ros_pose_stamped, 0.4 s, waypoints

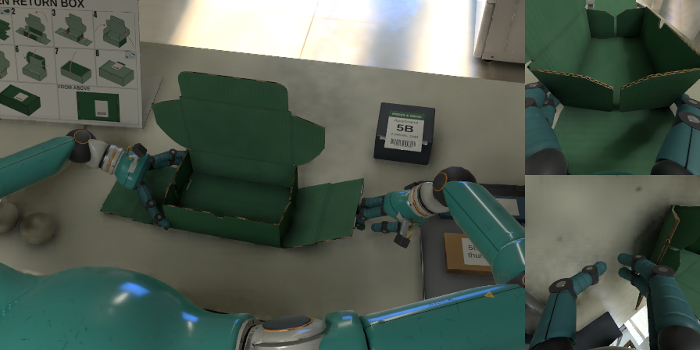R 538 -286 35, 17 58 -80, -11 82 57, 16, tips 0 -17 145, 12 15 147, -12 16 147. L 549 115 25, 2 -91 -42, -100 1 -7, 126, tips 0 92 134, 12 -85 138, -12 -80 141. Base. Camera -245 -333 1061, 63 21 -75, 25 -97 -6
right_pose: {position: {x: 0.5381, y: -0.2864, z: 0.0350}, orientation: {x: -0.028, y: 0.948, z: 0.301, w: 0.097}}
right_gripper: {position: 0.0156}
right_thumb: {thumb_x: 0.0000, thumb_y: -0.0171, thumb_z: 0.1452}
right_index: {index_x: 0.0115, index_y: 0.0154, index_z: 0.1465}
right_middle: {middle_x: -0.0115, middle_y: 0.0158, middle_z: 0.1466}
left_pose: {position: {x: 0.5494, y: 0.1150, z: 0.0251}, orientation: {x: 0.580, y: -0.610, z: 0.399, w: 0.363}}
left_gripper: {position: 0.1261}
left_thumb: {thumb_x: 0.0000, thumb_y: 0.0915, thumb_z: 0.1343}
left_index: {index_x: 0.0115, index_y: -0.0845, index_z: 0.1385}
left_middle: {middle_x: -0.0115, middle_y: -0.0804, middle_z: 0.1414}
base: {forward: 0.0000, left: 0.0000, turn_left: 0.000}

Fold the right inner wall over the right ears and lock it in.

right_pose: {position: {x: 0.5399, y: -0.2709, z: 0.0541}, orientation: {x: -0.026, y: 0.951, z: 0.292, w: 0.097}}
right_gripper: {position: 0.0316}
right_thumb: {thumb_x: 0.0000, thumb_y: -0.0269, thumb_z: 0.1453}
right_index: {index_x: 0.0115, index_y: 0.0289, index_z: 0.1465}
right_middle: {middle_x: -0.0115, middle_y: 0.0261, middle_z: 0.1467}
left_pose: {position: {x: 0.5490, y: 0.1149, z: 0.0223}, orientation: {x: 0.584, y: -0.607, z: 0.394, w: 0.368}}
left_thumb: {thumb_x: 0.0000, thumb_y: 0.0720, thumb_z: 0.1436}
left_index: {index_x: 0.0115, index_y: -0.0800, index_z: 0.1406}
left_middle: {middle_x: -0.0115, middle_y: -0.0508, middle_z: 0.1493}
